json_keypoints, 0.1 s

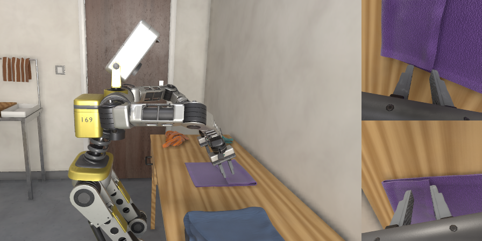R 554 -84 834, 40 1 -92, -92 -3 -40, 31. L 546 165 833, 40 2 -92, -92 -2 -40, 30. Base. Camera 167 -1209 1363, 13 96 -24, 99 -12 5
{"right": {"points": [506.2, -85.2, 943.7, 577.4, -83.1, 843.9, 531.0, -84.7, 823.6]}, "left": {"points": [498.3, 162.8, 943.2, 523.4, 164.3, 823.2, 569.2, 165.5, 843.3]}, "base": [0.0, 0.0, 0.000]}

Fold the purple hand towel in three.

{"right": {"points": [497.7, -86.0, 955.0, 569.1, -83.3, 854.1, 513.5, -85.1, 832.4]}, "left": {"points": [490.4, 164.9, 954.8, 505.5, 165.4, 832.0, 561.5, 166.9, 853.6]}, "base": [-0.1, 0.0, 0.000]}
